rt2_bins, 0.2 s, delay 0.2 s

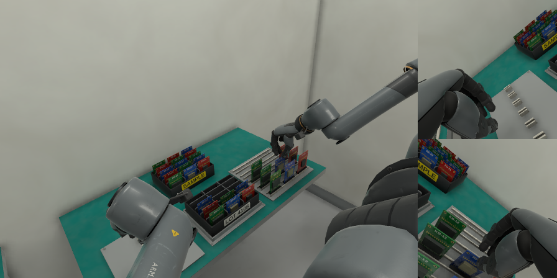R 607 -109 103, 7 2 -100, 97 24 7, 8, tips 17 34 124, 25 59 125, 6 59 125, -13 40 66. L 435 418 177, 7 2 -100, -97 -24 -8, 10, tips 16 -34 123, 25 -60 124, 6 -60 124, -13 -40 67. Camera 1 404 643, 79 -32 -52, -42 -90 -9

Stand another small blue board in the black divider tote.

0 128 129 112 128 128 128 255 128 130 128 127 126 128 128 126 128 128 128 128 128 128 128 128 128 128 231 128 128 128 128 128 128 128 128 128 128 128 128
